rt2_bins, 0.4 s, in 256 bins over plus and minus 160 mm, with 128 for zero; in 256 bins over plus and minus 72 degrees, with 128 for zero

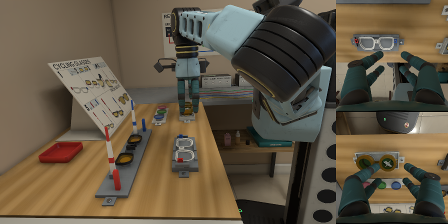R 379 7 108, 0 0 -100, -22 98 0, 49, tips 19 -33 131, 19 33 131, -19 33 131, -19 -33 131. L 324 229 127, 0 0 -100, 22 -98 0, 35, tips 19 26 131, 19 -25 131, -19 -25 131, -19 25 131. Base. Camera 211 766 290, 30 -90 -31, -95 -29 -6

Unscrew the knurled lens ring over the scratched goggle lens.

0 129 123 114 128 128 128 142 128 128 128 128 128 128 128 128 128 128 128 128 128 128 128 128 128 128 174 128 128 128 128 128 128 128 128 128 128 128 128 128 128 128
